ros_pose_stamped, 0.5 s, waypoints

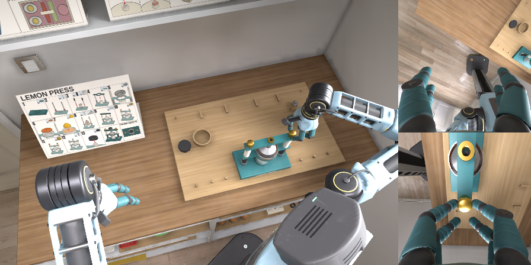R 286 -392 1090, 0 0 -100, 89 -46 0, 22, tips 19 -18 132, 19 20 132, -19 16 131, -19 -16 131. L 412 261 1386, 0 0 -100, 0 -100 0, 112, tips 19 66 131, 19 -66 131, -19 -66 131, -19 66 131. Base. Camera 173 210 2047, 33 -32 -89, -69 -72 0
right_pose: {position: {x: 0.2863, y: -0.3923, z: 1.0902}, orientation: {x: -0.854, y: -0.521, z: -0.002, w: 0.001}}
right_gripper: {position: 0.0219}
right_thumb: {thumb_x: 0.0189, thumb_y: -0.0185, thumb_z: 0.1322}
right_index: {index_x: 0.0186, index_y: 0.0197, index_z: 0.1320}
right_middle: {middle_x: -0.0186, middle_y: 0.0158, middle_z: 0.1307}
right_ring: {ring_x: -0.0186, ring_y: -0.0156, ring_z: 0.1308}
left_pose: {position: {x: 0.4116, y: 0.2606, z: 1.3860}, orientation: {x: -1.000, y: 0.000, z: 0.000, w: 0.000}}
left_gripper: {position: 0.1117}
left_thumb: {thumb_x: 0.0186, thumb_y: 0.0661, thumb_z: 0.1311}
left_index: {index_x: 0.0186, index_y: -0.0661, index_z: 0.1310}
left_middle: {middle_x: -0.0186, middle_y: -0.0661, middle_z: 0.1310}
left_ring: {ring_x: -0.0186, ring_y: 0.0661, ring_z: 0.1310}
base: {forward: 0.0000, left: 0.0000, turn_left: 0.000}

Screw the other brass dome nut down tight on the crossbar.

right_pose: {position: {x: 0.2898, y: -0.3937, z: 1.0892}, orientation: {x: -0.796, y: -0.606, z: -0.001, w: 0.001}}
right_gripper: {position: 0.0033}
right_thumb: {thumb_x: 0.0189, thumb_y: 0.0157, thumb_z: 0.1095}
right_index: {index_x: 0.0186, index_y: -0.0279, index_z: 0.0938}
right_middle: {middle_x: -0.0186, middle_y: -0.0263, middle_z: 0.0988}
right_ring: {ring_x: -0.0186, ring_y: 0.0264, ring_z: 0.0989}
left_pose: {position: {x: 0.4120, y: 0.2603, z: 1.3860}, orientation: {x: -1.000, y: 0.000, z: 0.000, w: 0.000}}
